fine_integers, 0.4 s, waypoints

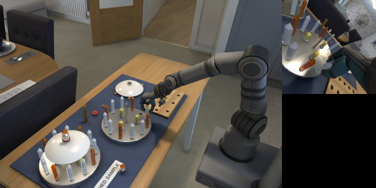R 482 20 923, 0 0 -100, 100 -4 0, 15, tips 12 20 105, 13 59 106, 5 36 60. Base. Camera 143 774 1607, 36 -72 -59, -88 -47 4
48217,2010,92262,22665,21745,8,1482,1240,2007,10462,1321,5855,10562,533,3645,6035,0,0,0

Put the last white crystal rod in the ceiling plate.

48202,-404,95398,23395,20932,9,1466,1263,2018,10462,1316,5762,10558,532,3645,6141,-9,-11,0
